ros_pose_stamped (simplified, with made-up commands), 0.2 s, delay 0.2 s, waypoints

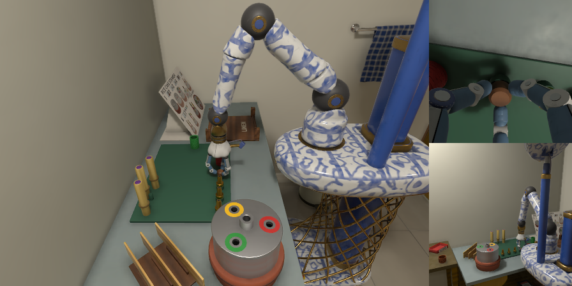R 435 -9 50, 0 0 -100, 36 93 0, 26, tips 0 -20 147, 17 10 147, -20 11 147. Camera 396 782 692, 6 -84 -54, -100 -4 -5
pose: {position: {x: 0.4354, y: -0.0094, z: 0.0499}, orientation: {x: -0.182, y: -0.983, z: -0.001, w: 0.002}}
gripper: {position: 0.0258}
thumb: {thumb_x: 0.0000, thumb_y: -0.0203, thumb_z: 0.1471}
index: {index_x: 0.0169, index_y: 0.0096, index_z: 0.1471}
middle: {middle_x: -0.0197, middle_y: 0.0115, middle_z: 0.1470}

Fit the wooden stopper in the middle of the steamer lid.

pose: {position: {x: 0.4366, y: -0.0103, z: 0.0527}, orientation: {x: -0.182, y: -0.983, z: -0.005, w: -0.002}}
gripper: {position: 0.0067}
thumb: {thumb_x: 0.0000, thumb_y: 0.0007, thumb_z: 0.1371}
index: {index_x: -0.0041, index_y: -0.0024, index_z: 0.1331}
middle: {middle_x: 0.0053, middle_y: -0.0025, middle_z: 0.1330}
